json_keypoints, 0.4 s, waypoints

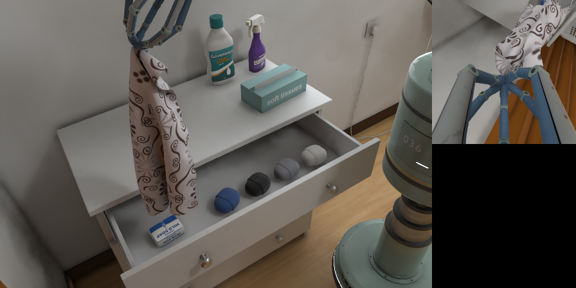R 728 -280 630, 61 -24 -76, 47 88 10, 0, tips 0 -8 189, 9 -3 189, 4 5 189, -2 3 187, -5 -2 188. Camera 901 375 923, -33 -68 -65, -86 50 -9
{"arm": {"points": [655.1, -251.3, 721.2, 723.3, -288.9, 629.4, 732.7, -271.4, 631.4], "thumb": [0.0, -7.6, 189.4], "index": [9.2, -3.0, 189.3], "middle": [3.9, 5.4, 189.0], "ring": [-2.0, 2.7, 186.8], "little": [-4.8, -1.6, 187.6]}}

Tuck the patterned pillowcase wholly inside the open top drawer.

{"arm": {"points": [654.8, -251.3, 712.5, 709.2, -314.9, 617.8, 746.3, -245.5, 625.6], "thumb": [0.0, 26.1, 169.6], "index": [-38.1, 12.8, 157.5], "middle": [-24.1, -33.7, 157.7], "ring": [22.8, -31.9, 158.8], "little": [38.1, 12.4, 158.6]}}
